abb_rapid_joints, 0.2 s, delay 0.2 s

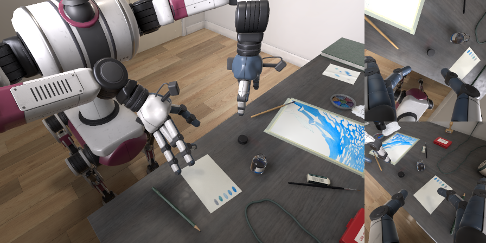R joints 142 29 80 123 52 55 -22, 667 46 881, 60 49 -63, 66 -74 6, 63, tips 0 -47 145, 23 102 130, 0 34 146, -23 102 130. L joints 150 57 76 110 100 80 -9, 661 257 860, 18 -11 -98, 46 -87 18, 63, tips 0 43 145, 23 -100 131, 0 -38 147, -23 -100 131. Torso joints 21. Camera 943 -201 1296, -56 44 -70, 65 76 -4
T_ROB_R: MoveAbsJ [141.9,29.3,80.1,122.7,51.8,55.3,-22.3], vmax, fine, tool0;
T_ROB_R: g_MoveTo 63.0;
T_ROB_R: Set_thumb [0.0,-47.1,145.4];
T_ROB_R: Set_index [23.0,102.0,129.8];
T_ROB_R: Set_middle [0.0,33.6,145.9];
T_ROB_R: Set_ring [-23.0,102.0,129.8];
T_ROB_L: MoveAbsJ [150.2,56.6,76.1,109.6,99.8,80.1,-9.4], vmax, fine, tool0;
T_ROB_L: g_MoveTo 63.4;
T_ROB_L: Set_thumb [0.0,43.4,144.9];
T_ROB_L: Set_index [23.0,-100.3,131.3];
T_ROB_L: Set_middle [0.0,-37.7,146.7];
T_ROB_L: Set_ring [-23.0,-100.3,131.3];
Set_torso [20.6];

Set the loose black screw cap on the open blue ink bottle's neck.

T_ROB_R: MoveAbsJ [130.3,16.8,77.2,109.8,27.9,55.4,-11.0], vmax, fine, tool0;
T_ROB_R: g_MoveTo 68.8;
T_ROB_R: Set_thumb [0.0,-43.9,145.3];
T_ROB_R: Set_index [23.0,101.8,129.1];
T_ROB_R: Set_middle [0.0,42.8,146.4];
T_ROB_R: Set_ring [-23.0,101.8,129.1];
T_ROB_L: MoveAbsJ [147.0,43.4,73.0,94.6,103.5,83.7,4.2], vmax, fine, tool0;
T_ROB_L: g_MoveTo 59.4;
T_ROB_L: Set_thumb [0.0,40.4,144.9];
T_ROB_L: Set_index [23.0,-101.5,130.4];
T_ROB_L: Set_middle [0.0,-37.6,146.5];
T_ROB_L: Set_ring [-23.0,-101.5,130.4];
